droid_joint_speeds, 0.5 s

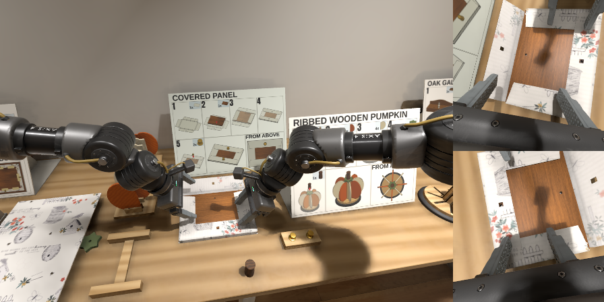R joints 97 12 -113 93 -40 11 -111, 519 26 29, -4 46 -89, 96 26 10, 59. L joints 98 45 -110 122 -45 -19 -99, 524 178 57, 38 -38 -84, -92 -25 -30, 100. Torso joints 649. Base. Camera 133 12 558, 78 12 -62, 15 -99 0

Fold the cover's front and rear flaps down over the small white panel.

[0.00, 0.00, 0.00, 0.00, 0.00, 0.00, 0.00, 0.46, -0.07, -0.07, 0.04, -0.52, 0.02, 0.53, -0.21, 0.09, 0.000, 0.000, 0.000, 0.000]
